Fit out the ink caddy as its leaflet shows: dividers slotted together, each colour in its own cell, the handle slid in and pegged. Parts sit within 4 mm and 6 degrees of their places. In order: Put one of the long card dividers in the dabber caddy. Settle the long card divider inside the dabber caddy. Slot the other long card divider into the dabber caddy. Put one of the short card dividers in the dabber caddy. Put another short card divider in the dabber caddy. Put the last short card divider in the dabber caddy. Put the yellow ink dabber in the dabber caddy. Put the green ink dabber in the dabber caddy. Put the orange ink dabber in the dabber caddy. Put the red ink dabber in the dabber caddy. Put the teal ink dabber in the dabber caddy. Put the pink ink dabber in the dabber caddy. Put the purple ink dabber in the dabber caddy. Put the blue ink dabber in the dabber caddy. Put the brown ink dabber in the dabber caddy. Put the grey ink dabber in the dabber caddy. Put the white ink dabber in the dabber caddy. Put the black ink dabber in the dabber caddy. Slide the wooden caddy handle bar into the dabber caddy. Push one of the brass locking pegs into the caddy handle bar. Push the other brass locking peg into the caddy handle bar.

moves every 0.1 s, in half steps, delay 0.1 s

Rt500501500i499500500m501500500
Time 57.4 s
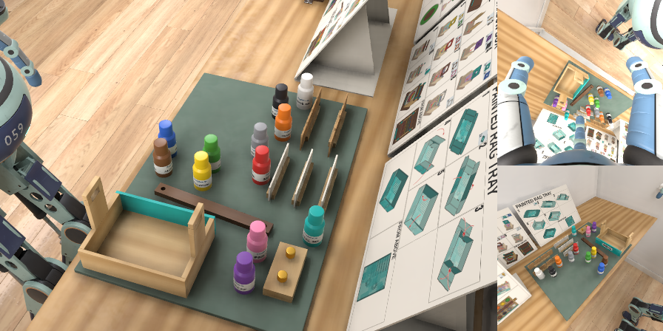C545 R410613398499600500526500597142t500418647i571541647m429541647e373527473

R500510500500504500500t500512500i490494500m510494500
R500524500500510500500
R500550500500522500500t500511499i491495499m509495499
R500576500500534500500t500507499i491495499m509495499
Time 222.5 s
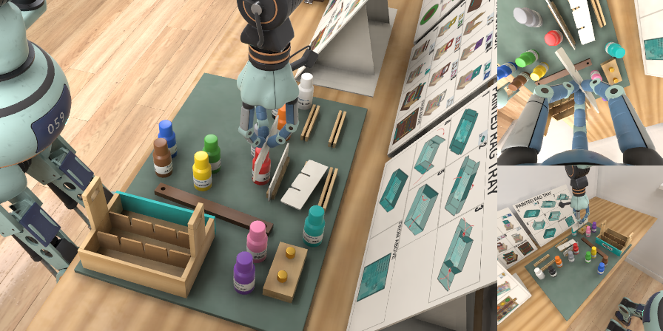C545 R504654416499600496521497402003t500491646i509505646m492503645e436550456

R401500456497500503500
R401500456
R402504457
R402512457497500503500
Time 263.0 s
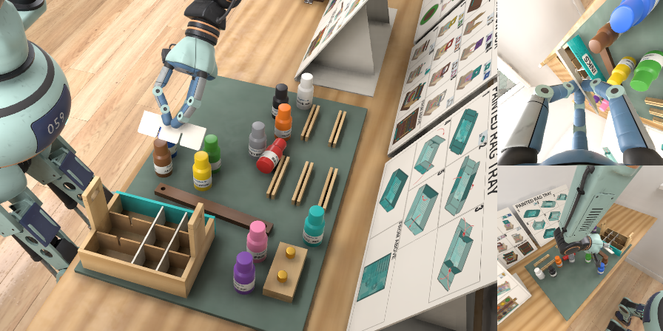C545 R469664440472572436594535497003t500491646i509505646m493503645e437546479

R493488484534502484500
R493488484534502484500t500503499
R493488484536500483500
R492490486536500483500
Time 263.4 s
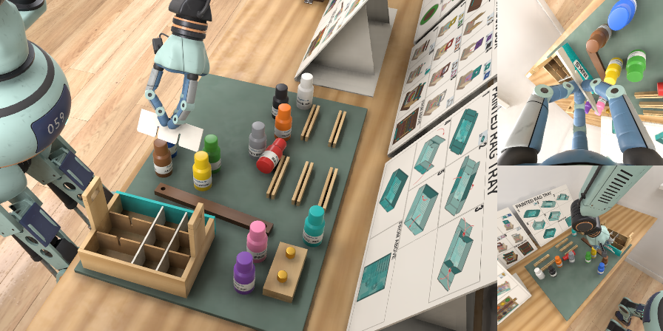C545 R468662438481589458597523504003t500491645i509505646m493503645e425538473

R493490484534500484500
R493488484534500484500
R495490486534500484500
R495492486533498486500
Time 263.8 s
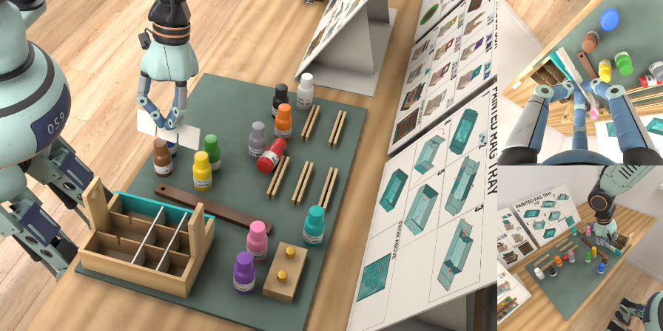C545 R467660436492598483599509508003t500491646i509505646m493503645e417535470

R495492489524498488500
R496494493516500493500
R499498499509500497500
hold
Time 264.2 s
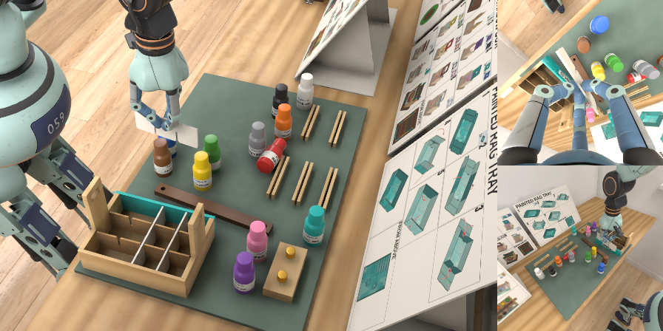C545 R466659434500600499600500509003t500491646i509505646m493503645e415534467

hold
hold
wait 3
R496500490499508499500
R491500481499520499500
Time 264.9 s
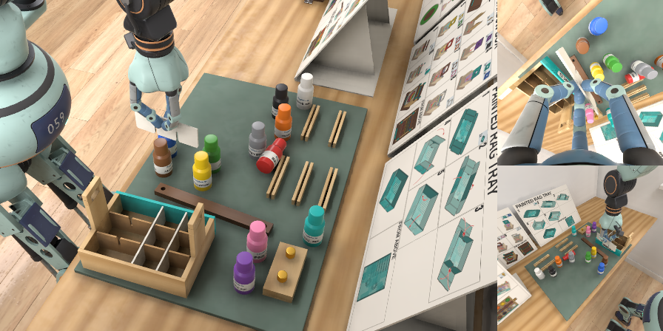C545 R466659433500600500600500507003t500491646i509505646m493503645e415534467

R484500468499538499500
R477500455499554499500
R473500448499562499500
R472500444497564497500
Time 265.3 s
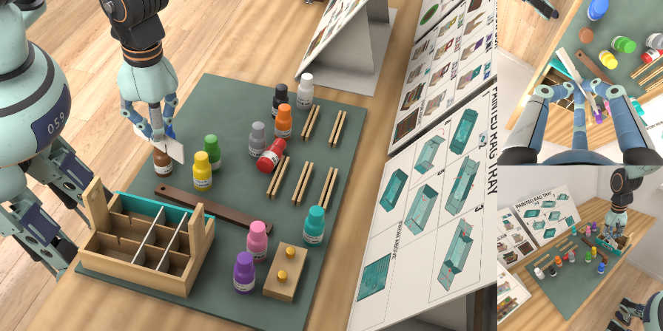C545 R461659424501600499596498470003t500491646i509505646m493503645e414535465

R472500444496564498500
R472500444497566497500
R472502444496566496500m506499497
R471506445496564496500
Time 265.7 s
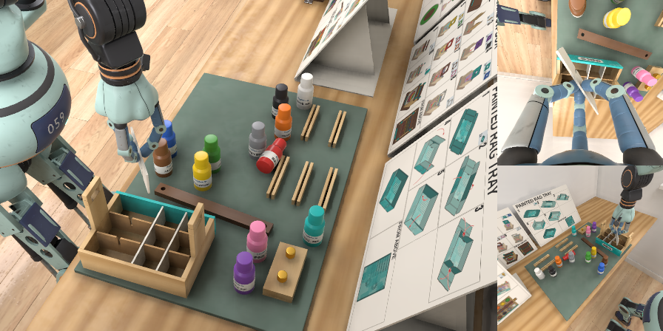C545 R456659414502600496574496433003t500491646i509505646m493503645e413535462

R472520447499564496500
R475536447499562496500
R480558455497550497500
R485572470497534497500
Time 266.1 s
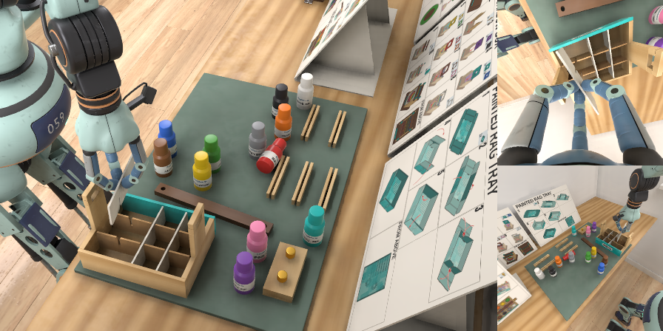C545 R450667401503600493532493405002t500491646i509505646m493503645e416539452

R492562486497518497500
R496542496
R499518501
hold
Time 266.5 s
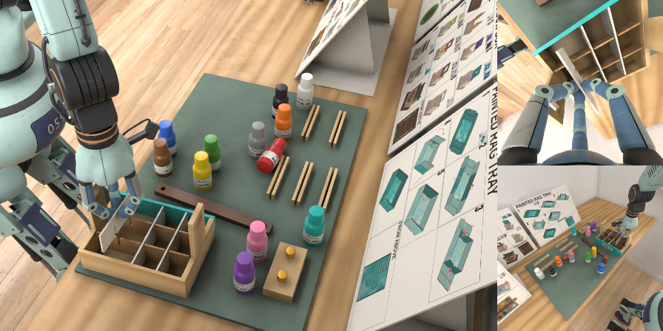C545 R449677399503600492524492403002t500491646i509505646m493503645e420543446

R500500500
hold
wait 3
R500502503
R501504507
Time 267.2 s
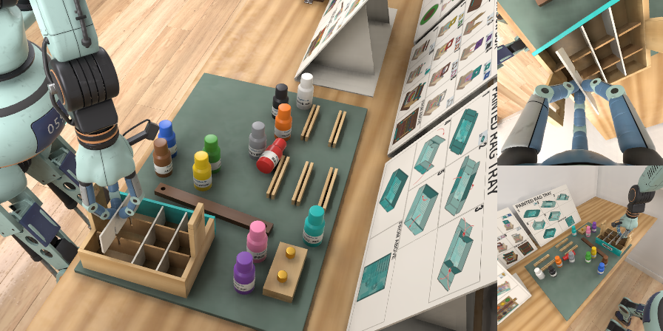C545 R449677399503600492524491403002t500491646i509505646m493503645e420543447

R503506509500502500500
R503506509
R500508506
R500508503
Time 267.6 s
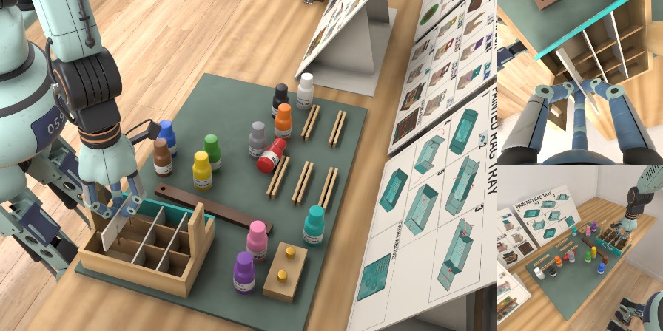C545 R449678401503600492523491403002t500491646i509505646m493503645e421544447

R501510501
R501510501501500499500
R500508500506500497500
R500506497506500497500
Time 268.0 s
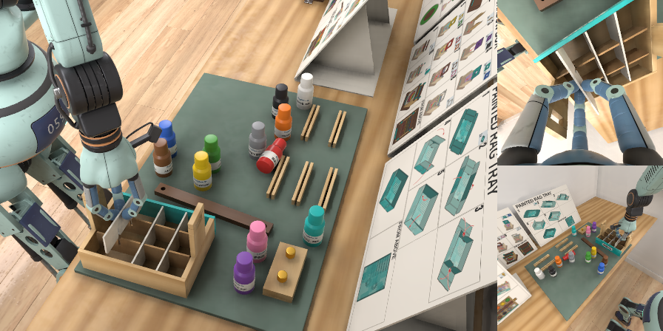C545 R449680401504600493523492403002t500491646i509505646m493503645e421545446

R500508497506500497500
R499508499509500497500
R497510497
R499510496504500499500
